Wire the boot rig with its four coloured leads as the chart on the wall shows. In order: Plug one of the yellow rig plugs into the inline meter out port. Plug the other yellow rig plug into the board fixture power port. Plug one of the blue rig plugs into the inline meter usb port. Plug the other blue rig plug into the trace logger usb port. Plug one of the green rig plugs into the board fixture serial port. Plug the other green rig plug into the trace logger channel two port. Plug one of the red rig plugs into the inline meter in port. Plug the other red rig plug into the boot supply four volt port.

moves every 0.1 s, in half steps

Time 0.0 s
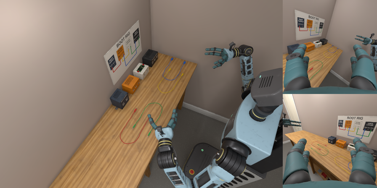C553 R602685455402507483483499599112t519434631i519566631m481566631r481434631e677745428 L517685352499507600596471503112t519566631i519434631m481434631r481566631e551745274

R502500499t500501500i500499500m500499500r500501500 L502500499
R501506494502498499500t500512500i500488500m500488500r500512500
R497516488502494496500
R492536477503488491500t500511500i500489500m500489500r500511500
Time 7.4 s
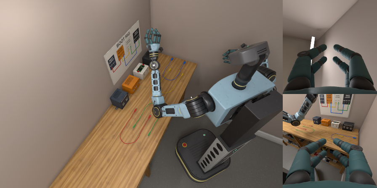C553 R641714484405531505505500600016t519484631i519516631m481516631r481484631e706747425 L508653492494434575432558546015t519516631i519484631m481484631r481516631e518737390

L495584593458546408500
L503594590455544409500
L514602587453540408500
L522610582453538408500
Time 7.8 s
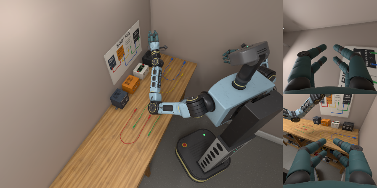C553 R641714484405531505505500600016t519484631i519516631m481516631r481484631e706747425 L509671509487462592488592537016t519516631i519484631m481484631r481516631e511729391

L536618573449532408500
L545626564446530409500
L555632551442524409500
L560634540439520410500e506482529
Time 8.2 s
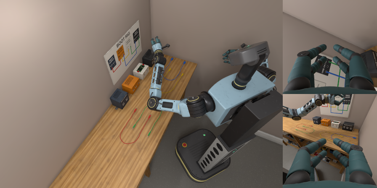C553 R641714484405531505505500600016t519484631i519516631m481516631r481484631e706747425 L517694521492500600546589504016t519516631i519484631m481484631r481516631e510725396

L567634526436514411500e513488533
L571634510433508414500
L574634494427502418500
L577628479424498423500
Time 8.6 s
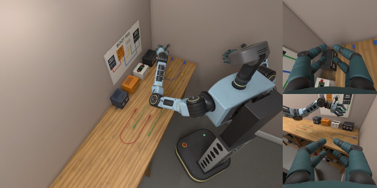C553 R641714484405531505505500600016t519484631i519516631m481516631r481484631e706747425 L529720523508541591583547472016t519516631i519484631m481484631r481516631e514724401

L569612467428494434500
L560594463433490445500
L543568466449490459500
L529544472464492474500
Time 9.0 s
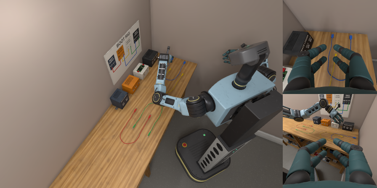C553 R641714484405531505505500600016t519484631i519516631m481516631r481484631e706747425 L540736517521567571594506466016t519516631i519484631m481484631r481516631e519726406

L515522483480496486500
hold
hold
L499498497
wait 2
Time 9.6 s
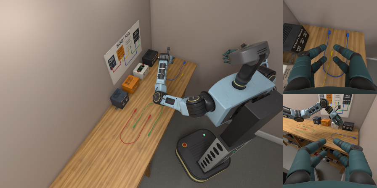C553 R641714484405531505505500600016t519484631i519516631m481516631r481484631e706747425 L541738515523571567594500467016t519516631i519484631m481484631r481516631e520726407

hold
hold
L498498495
hold
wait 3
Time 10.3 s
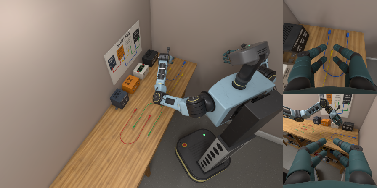C553 R641714484405531505505500600016t519484631i519516631m481516631r481484631e706747425 L541738515523571567594500467016t519516631i519484631m481484631r481516631e519726407

L501508498501504498500
L502522501504510497500
L503544504509516495500
L505560504512522495500
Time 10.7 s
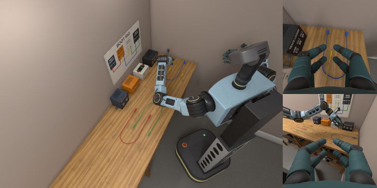C553 R641714484405531505505500600016t519484631i519516631m481516631r481484631e706747425 L542744516529568567592500461016t519516631i519484631m481484631r481516631e520727406

L506572505514526494500
L506572505514528494500
L505560504512522495500
L502542501509516495500
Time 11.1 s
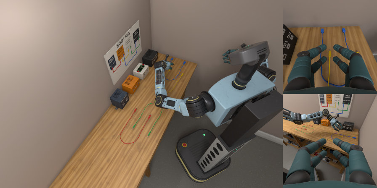C553 R641714484405531505505500600016t519484631i519516631m481516631r481484631e706747425 L543755517542562567585500447016t519516631i519484631m481484631r481516631e523732404

L503522499
L501508498503504499500e497498501
hold
hold
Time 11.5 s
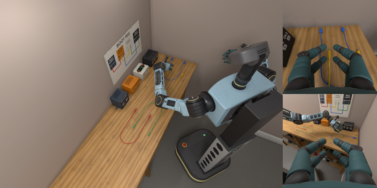C553 R641714484405531505505500600016t519484631i519516631m481516631r481484631e706747425 L543757517544560567583500445016t519516631i519484631m481484631r481516631e523732404

hold
L499504497504500497500
L500508496510500494500
L498518495517500488500
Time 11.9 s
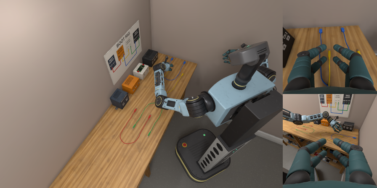C553 R641714484405531505505500600016t519484631i519516631m481516631r481484631e706747425 L543758517546557568583500445016t519516631i519484631m481484631r481516631e523733403

L496522494526500484500
L495530493529498481500
L495530493529498481500
L496526494523498485500
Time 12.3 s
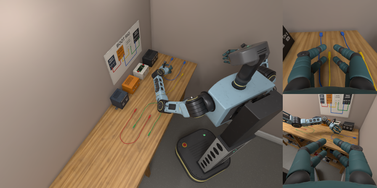C553 R641714484405531505505500600016t519484631i519516631m481516631r481484631e706747425 L543763516551539577583500445016t519516631i519484631m481484631r481516631e526739399

L497518496519498489500
hold
hold
hold
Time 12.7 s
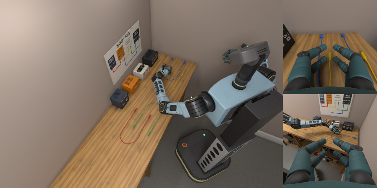C553 R641714484405531505505500600016t519484631i519516631m481516631r481484631e706747425 L542765516551533579584500446016t519516631i519484631m481484631r481516631e529742398

L499498497
hold
L499500497
L502504501504500497500
L506512505506500496500
L508522511510500494500
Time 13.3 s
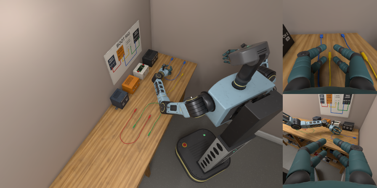C553 R641714484405531505505500600016t519484631i519516631m481516631r481484631e706747425 L543766517552530580584500446016t519516631i519484631m481484631r481516631e530742398

L509528513510500494500
L510530512510500494500
L507526508
L503520504
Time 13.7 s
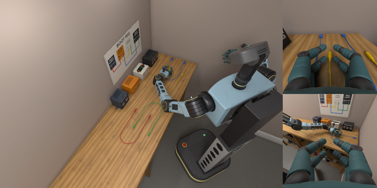C553 R641714484405531505505500600016t519484631i519516631m481516631r481484631e706747425 L544771520553524581584500445016t519516631i519484631m481484631r481516631e535743402

L502514501
hold
hold
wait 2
Lt500495500i500505500m500506500r500495500
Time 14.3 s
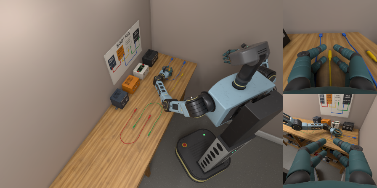C553 R641714484405531505505500600016t519484631i519516631m481516631r481484631e706747425 L544772520553524581584500446016t519516631i519484631m481484631r481516631e536742403

hold
L499500497t500495500i500506500r500494500
Lt500495500i500506499m500507499r500494499
Lt500495500i500506499m500507499r500494499
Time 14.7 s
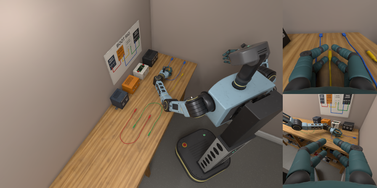C553 R641714484405531505505500600016t519484631i519516631m481516631r481484631e706747425 L544772520553524581584500446004t519510631i519490631m481489632r481511631e536742403

Lt500495500i500505500r500494500
Lt500495500i500504500m500506500r500495500
Lt500495500i500504500m500506500r500494500
Lt500494500i500506500m500505499r500499499
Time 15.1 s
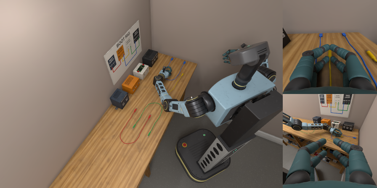C553 R641714484405531505505500600016t519484631i519516631m481516631r481484631e706747425 L544772520553524581584500446000t519506632i519493632m481492633r481509632e536742403

Lt500494499m500502498
Lt500496498i500506497m500507497r500493497
Lt500492496i500512494m500514495r500486495
Lm500514495
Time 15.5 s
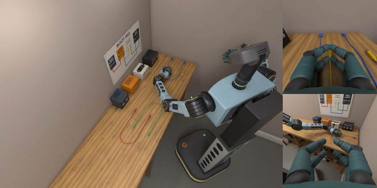C553 R641714484405531505505500600016t519484631i519516631m481516631r481484631e706747425 L544772520553524581584500446000t519505632i519493632m481493632r481508632e536742403

Lt500492496
Lt500491496i500512494m500513494r500487494
Li500514493m500515493r500485493
Lt500490495i500515493m500516492r500484493
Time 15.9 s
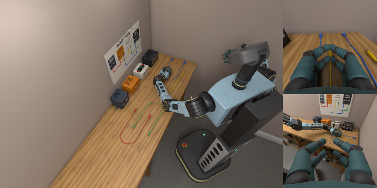C553 R641714484405531505505500600016t519484631i519516631m481516631r481484631e706747425 L544772520553524581584500446000t519504632i519493632m481494633r481507632e536742403

Lt500489495i500516492m500517492r500483492
Lt500488494i500517491m500519490r500482491
Li500519490r500481490
Lt500487493i500520489m500521488r500480489
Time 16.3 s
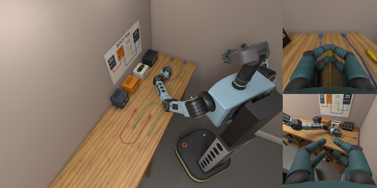C553 R641714484405531505505500600016t519484631i519516631m481516631r481484631e706747425 L544772520553524581584500446000t519504632i519493632m481494632r481506632e536742403

Lt500486493i500521489m500522488r500479489
Lt500508499i500495500
hold
Lt500509500
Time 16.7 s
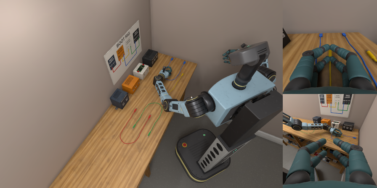C553 R641714484405531505505500600016t519484631i519516631m481516631r481484631e706747425 L544772520553524581584500446001t519509631i519492632m481494632r481506632e536742403

Lt500507500i500495499
Li500495499
Lt500502500
hold
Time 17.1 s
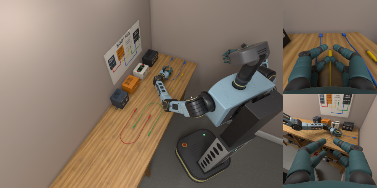C553 R641714484405531505505500600016t519484631i519516631m481516631r481484631e706747425 L544772520553524581584500446013t519515631i519486631m481494632r481506632e536742403

hold
hold
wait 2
Le488494501
Le482490500
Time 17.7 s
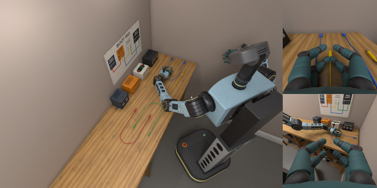C553 R641714484405531505505500600016t519484631i519516631m481516631r481484631e706747425 L544772520553524581584500446014t519515631i519485631m481494632r481506632e535742403

L499496497
L499486497
L495470493500496500500
L489452486498492499500e466504466
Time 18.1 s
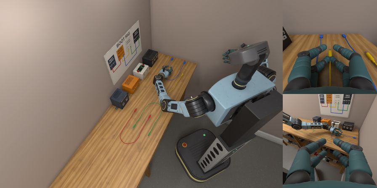C553 R641714484405531505505500600016t519484631i519516631m481516631r481484631e706747425 L544769519552525582585500447014t519515631i519485631m481494632r481506632e533741401

L477444473496482500500e451504445
L468446460493472501500
L459456451493464501500
L454466444493460501500
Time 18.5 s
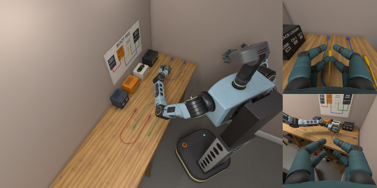C553 R641713484405531505505500600016t519484631i519516631m481516631r481484631e706747425 L537761513536529589593499463014t519515631i519485631m481494632r481506632e523742389

L455474442494458499500e471502423
L455476442494456499500
L453480442494454499500
L447484441493452501500r500479489
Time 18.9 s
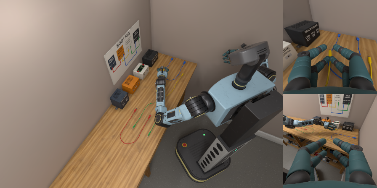C553 R641714484405531505505500600016t519484631i519516631m481516631r481484631e706747425 L529757503512533594599498488014t519515631i519485631m481494632r481506632e521744376

L443490439493450501500
L442494436493450501500
L441496434493450501500
L441498429493450501500
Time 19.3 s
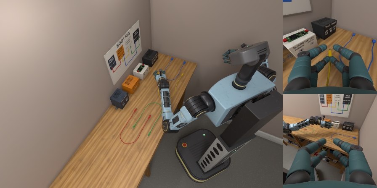C553 R641714484405531505505500600016t519484631i519516631m481516631r481484631e706747425 L518755492484537592598499518014t519515631i519485631m481494632r481506632e533752368

L443502426496450500500e574530467
L445506422497450501500
L445508420499450502500
L444512417501450503500
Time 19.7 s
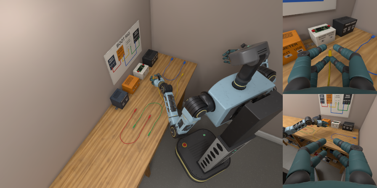C553 R641714484405531505505500600016t519484631i519516631m481516631r481484631e706747425 L508755478458537583589500545014t519515631i519485631m481494632r481506632e546757362

L445516416501450503500
L446518418503450504500e587506485
L446520427505452504500
L446524438506452505500
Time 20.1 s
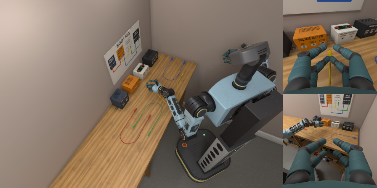C553 R641714484405531505505500600016t519484631i519516631m481516631r481484631e706747425 L498758464435533568572500569014t519515631i519485631m481494632r481506632e560758358

L448528457506452505500e575500534
L451532474507454508500e561500552
L460530492506462510500e545498558
L471526504505472509500e527498549
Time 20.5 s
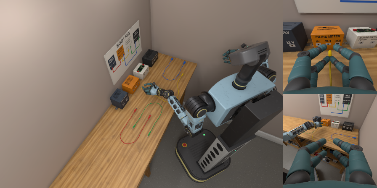C553 R641714484405531505505500600016t519484631i519516631m481516631r481484631e706747425 L489762460418526551553500585014t519515631i519485631m481494632r481506632e571758365

L483520507504482506500e512498535
hold
hold
L499502497
hold
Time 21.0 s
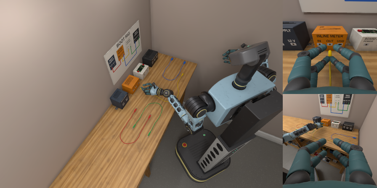C553 R641714484405531505505500600016t519484631i519516631m481516631r481484631e706747425 L487764461415524546548500588014t519515631i519485631m481494632r481506632e572758369

hold
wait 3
L501502498
hold
hold
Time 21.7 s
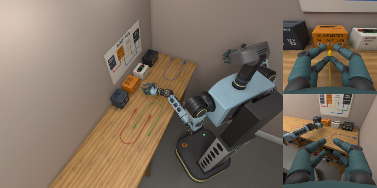C553 R641714484405531505505500600016t519484631i519516631m481516631r481484631e706747425 L487764461415524546548500588014t519515631i519485631m481494632r481506632e572758369

hold
L488500503501502503500
L477500507505502504500
L470502512505504507500
L470502512504504506500
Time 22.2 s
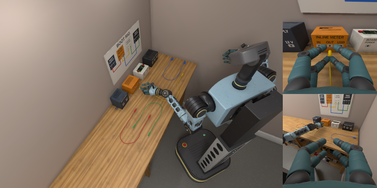C553 R641714484405531505505500600016t519484631i519516631m481516631r481484631e706747425 L484764462415521548549500587014t519515631i519485631m481494632r481506632e570758371

L478500509502502505500
L485500504
L489500504
L489500504
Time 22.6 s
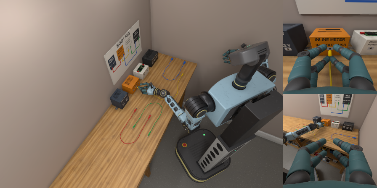C553 R641714484405531505505500600016t519484631i519516631m481516631r481484631e706747425 L481764464415519549550500587014t519515631i519485631m481494632r481506632e568758372

L489500504
L489500504
hold
L493498501
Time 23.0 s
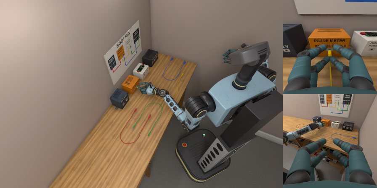C553 R641714484405531505505500600016t519484631i519516631m481516631r481484631e706747425 L480764465415519549550500587014t519515631i519485631m481494632r481506632e567758373

hold
L494500499r500483492
L494500499502500501500
hold
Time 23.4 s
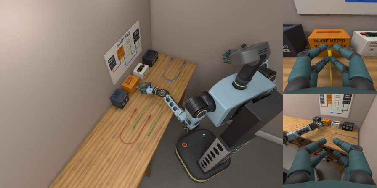C553 R641714484405531505505500600016t519484631i519516631m481516631r481484631e706747425 L480764465415519549550500587014t519515631i519485631m481494632r481506632e566758373

hold
L488500503
L480500508
L475498510r500487494
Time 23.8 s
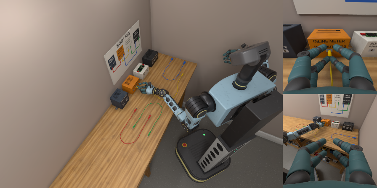C553 R642713484405531505505500600016t519484631i519516631m481516631r481484631e706747425 L479764466415519549550500587014t519515631i519485631m481494632r481506632e566758374

L471498510
L469500509
L471502508m500517492
hold
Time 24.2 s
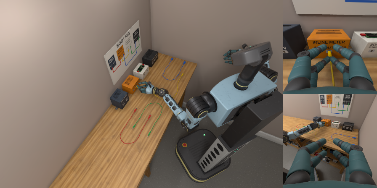C553 R642713483405530505505500600016t519484631i519516631m481516631r481484631e706747425 L479764466415520549550500586014t519515631i519485631m481495632r481507631e565758375

Lr500491497
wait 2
L470506508
L468508507
L468506507
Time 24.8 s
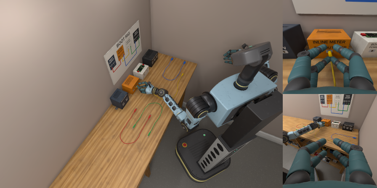C553 R642713483405530505505500600016t519484631i519516631m481516631r481484631e706747426 L478764466415520549550500586014t519515631i519485631m481496631r481508631e564758375

L471502508
hold
hold
L476504508m500513494
L476508508r500494499
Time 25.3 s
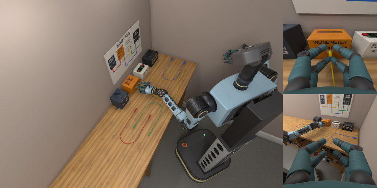C553 R642713483405531505505500600016t519484631i519516631m481516631r481484631e706747426 L477764466415520550551500586014t519515631i519485631m481496631r481508630e564758375

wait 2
L476504508
hold
L476502508
hold
